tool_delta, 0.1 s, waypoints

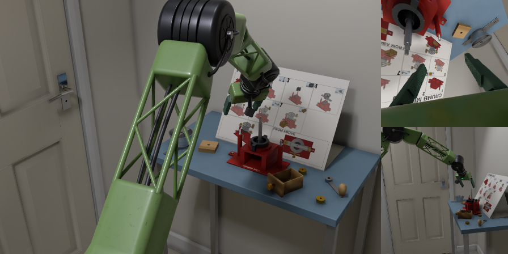R 143 647 1399, -14 79 60, -97 0 -23, 90. Base. Camera 832, -1 45 89, 100 3 0

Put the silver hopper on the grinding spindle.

R463593579481497476514 B500500500
